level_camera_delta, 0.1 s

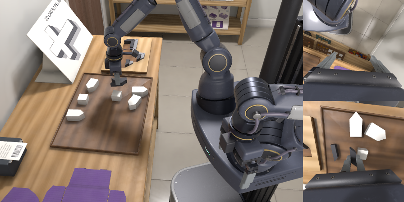R -161 848 1022, 0 100 0, 8 0 -100, 16. L 199 634 433, 0 100 0, 26 0 -97, 110. Base. Camera 930, -1 69 72, 100 1 0

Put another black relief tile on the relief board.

R512499563500505500493 L500500500500500500500 B500500500
